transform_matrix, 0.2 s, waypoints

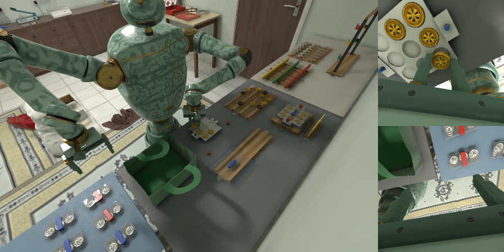R 310 -456 215, 0 0 -100, 0 -100 0, 110. L 322 26 45, 0 0 -100, -71 -71 0, 32. Base. Camera 811 -423 741, -53 44 -73, 68 73 -6
right matrix: 1.000 -0.001 0.001 0.310 -0.001 -1.000 0.001 -0.456 0.001 -0.001 -1.000 0.215; gripper: 0.110
left matrix: 0.707 -0.707 0.000 0.322 -0.707 -0.707 -0.005 0.026 0.003 0.004 -1.000 0.045; gripper: 0.032
base: 0.000 0.000 0.000

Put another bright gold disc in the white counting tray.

left matrix: 0.707 -0.707 0.000 0.322 -0.707 -0.707 -0.004 0.026 0.003 0.003 -1.000 0.031; gripper: 0.030
